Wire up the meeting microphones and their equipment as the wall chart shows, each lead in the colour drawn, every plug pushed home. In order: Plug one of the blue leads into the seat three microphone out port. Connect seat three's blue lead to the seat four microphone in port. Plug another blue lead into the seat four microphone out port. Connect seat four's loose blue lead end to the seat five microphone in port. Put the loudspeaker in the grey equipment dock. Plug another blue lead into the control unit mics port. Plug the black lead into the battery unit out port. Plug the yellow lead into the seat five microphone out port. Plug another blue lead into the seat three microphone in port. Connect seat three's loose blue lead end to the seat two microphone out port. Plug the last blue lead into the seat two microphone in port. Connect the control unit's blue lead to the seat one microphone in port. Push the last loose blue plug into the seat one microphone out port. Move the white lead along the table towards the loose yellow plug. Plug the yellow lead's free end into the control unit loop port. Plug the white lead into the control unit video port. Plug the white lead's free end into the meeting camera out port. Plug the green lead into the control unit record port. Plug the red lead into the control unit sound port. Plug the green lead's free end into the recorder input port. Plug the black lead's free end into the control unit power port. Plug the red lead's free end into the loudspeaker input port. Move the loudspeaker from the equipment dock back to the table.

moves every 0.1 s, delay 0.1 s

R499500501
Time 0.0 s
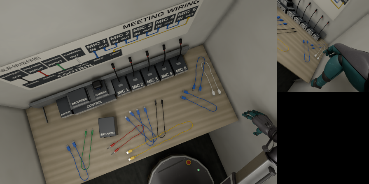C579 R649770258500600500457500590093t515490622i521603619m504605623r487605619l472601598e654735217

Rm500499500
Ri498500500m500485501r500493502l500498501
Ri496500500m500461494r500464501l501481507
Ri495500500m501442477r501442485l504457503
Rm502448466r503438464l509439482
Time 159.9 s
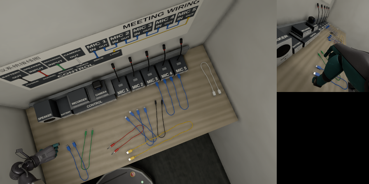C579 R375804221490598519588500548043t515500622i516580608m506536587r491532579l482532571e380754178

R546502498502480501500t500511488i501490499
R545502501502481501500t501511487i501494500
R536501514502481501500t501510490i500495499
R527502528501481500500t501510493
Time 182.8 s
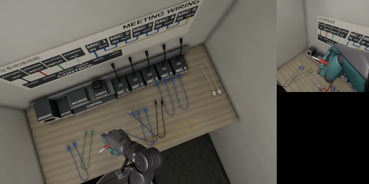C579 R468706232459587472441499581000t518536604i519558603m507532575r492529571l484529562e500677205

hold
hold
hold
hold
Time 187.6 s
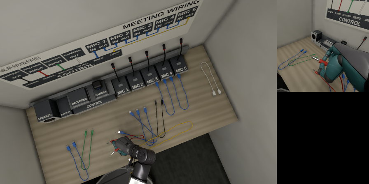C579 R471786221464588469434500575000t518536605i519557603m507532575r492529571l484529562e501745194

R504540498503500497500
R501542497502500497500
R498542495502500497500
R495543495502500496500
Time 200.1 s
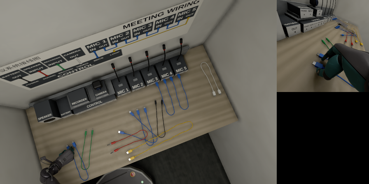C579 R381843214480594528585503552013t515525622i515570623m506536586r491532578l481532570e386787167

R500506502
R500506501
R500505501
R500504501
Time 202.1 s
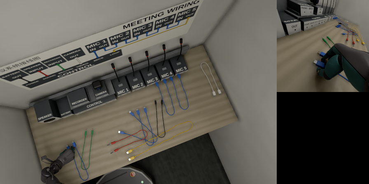C579 R380847214480594528585503552008t515528622i515565623m506536586r491532578l481532570e386790168

Rt500504500i500499500
Rt500504500i500501500
Rt500504500
Rt500505500i500499500
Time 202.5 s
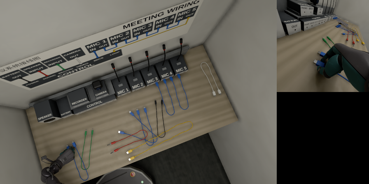C579 R380847214480594528585503552003t515532622i516563622m506536586r491532578l481532570e386790168

Rt500499500i500501500
Rt500505498i500499500l501500500
Rt502517493i502486497m501499497r500499496l501500497
Rt503528487i504475492m501498496l502499496
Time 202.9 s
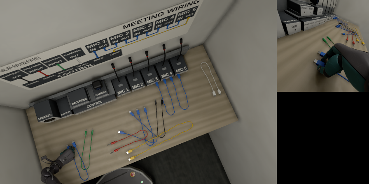C579 R380847214480594528585503552002t515533622i516564623m506536586r491532578l482532570e386790168

Rt504528486i505472490m501498496r500499496
Rt504530485i505470488m500498496r500499496l502500496
Rm500498496r500499496l502500496
Rm500499496r500499496
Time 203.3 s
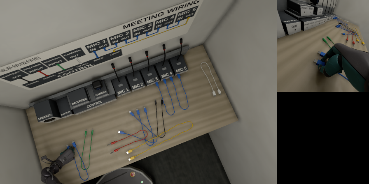C579 R380847214480594528585503552000t515537621i516563622m507534582r491530574l483531566e386790168

Rm500499496r500499496l501499496
Rm500499496r500499496l501498501
hold
hold
Rl501500502
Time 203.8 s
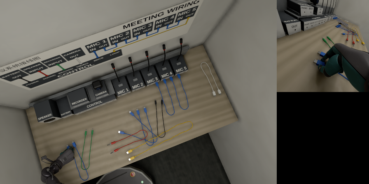C579 R380847214480594528585503552000t515537621i516562622m507532576r492529571l484529562e386790168

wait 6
R500490501
R500479501
R501467501
R502460501
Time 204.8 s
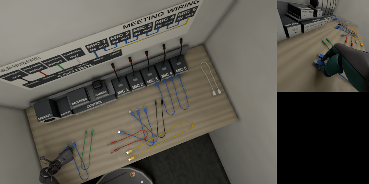C579 R380839214480594527585503552000t515537621i516562622m507532576r492529571l484529562e386783168

R503456501501501500500
R504455502
R506454503501501500500
R509453504501502501500
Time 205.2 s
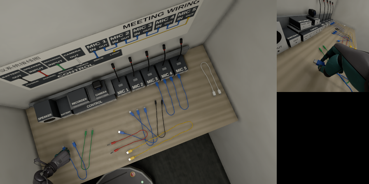C579 R382820215480594529586503551000t515537621i516562622m507532576r492529571l484529562e388768167

R510454505501502501500
R510454505502502501500
R510453505502502500500
R511453505502502500500
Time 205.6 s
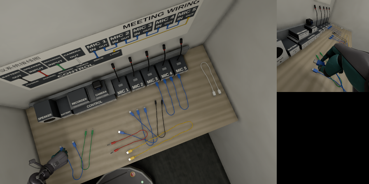C579 R385802216479593531587503549000t515537621i516562622m507532576r492529571l484529562e391756167

R510455505501502501500
R510454505501502501500
R510453505502503501500
R510454505
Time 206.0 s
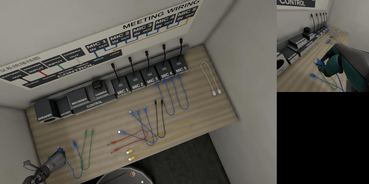C579 R389780218479592533589503546000t515537621i516562622m507532576r492529571l484529562e395737168

R510455505502502500500
R510454506502502500500
R510454506501502500500
R511454506501502501500
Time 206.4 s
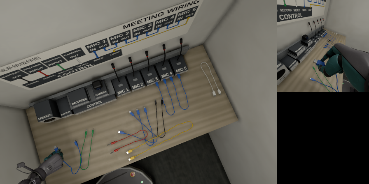C579 R393761219480591535590503544000t515537621i516562622m507532576r492529571l484529562e397722169

R511454506502502501500
R511455506502502500500
R511454507502502500500
R511454508501503500500
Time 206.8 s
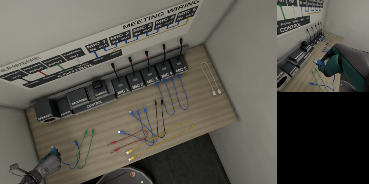C579 R398742221480590538591503542000t515537621i516562622m507532576r492529571l484529562e400706171

R512455508501503501500
R511455508502502501500
R512454508502502500500
R512455508502502500500
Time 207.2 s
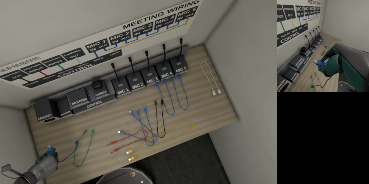C579 R402725224480589540592503539000t515537621i516562622m507532576r492529571l484529562e402695173

R511459508
R509463507501502500500
R508470506501502500500
R506478505
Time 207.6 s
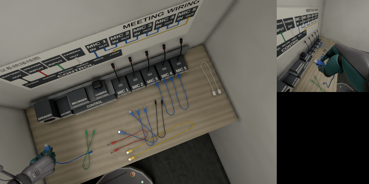C579 R406707227481589542593503536000t515537621i516562622m507532576r492529571l484529562e404677176

R503489503
R501496502
hold
hold
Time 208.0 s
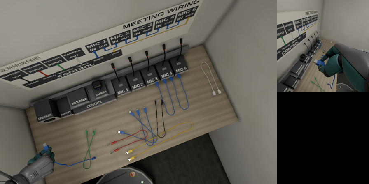C579 R407704227481588543593503536000t515537621i516562622m507532576r492529571l484529562e404675177

hold
hold
hold
hold
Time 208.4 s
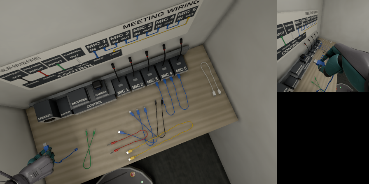C579 R407704227481588543593503536000t515537621i516562622m507532576r492529571l484529562e404675177

hold
hold
hold
hold
